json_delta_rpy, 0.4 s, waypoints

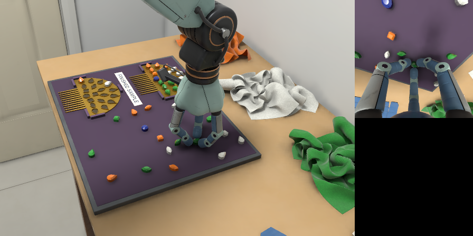R 570 88 828, 0 0 -100, 100 -8 0, 14, tips 0 -15 146, 13 8 146, -13 8 145. Base. Camera 278 -388 1335, 36 69 -63, 90 -43 3

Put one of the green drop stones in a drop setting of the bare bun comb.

{"arm": {"position": {"x": 0.0, "y": 0.0, "z": -1.0}, "grip": 0.05, "thumb": {"thumb_x": 0.0, "thumb_y": 5.0, "thumb_z": 0.8}, "index": {"index_x": -2.9, "index_y": -2.0, "index_z": 1.1}, "middle": {"middle_x": 1.8, "middle_y": -0.9, "middle_z": 1.1}}}
